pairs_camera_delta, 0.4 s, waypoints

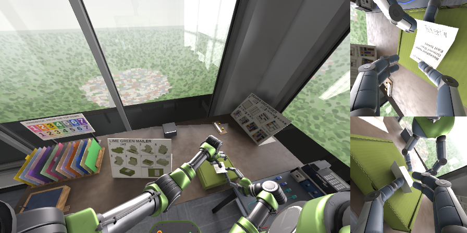R 333 355 746, -48 -31 82, 36 -92 -14, 17, tips 0 -18 145, 12 15 146, -12 15 146. L 311 301 804, 65 45 60, -70 67 25, 40, tips 0 29 146, 12 -28 147, -12 -28 146. Base. Camera 896, 0 -73 -69

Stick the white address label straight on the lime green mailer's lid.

R: position x=+0 y=+0 z=+0 grip=-1 thumb thumb_x=+0 thumb_y=+0 thumb_z=+0 index index_x=+0 index_y=+0 index_z=+0 middle middle_x=+0 middle_y=+0 middle_z=+0 | L: position x=-14 y=+23 z=-5 rotation rx=-0.1 ry=+0.0 rz=-0.5 grip=-1 thumb thumb_x=+0 thumb_y=+0 thumb_z=+0 index index_x=+0 index_y=+0 index_z=-1 middle middle_x=+0 middle_y=+0 middle_z=+0 | base forward=+0 left=+0 turn_left=+0.0
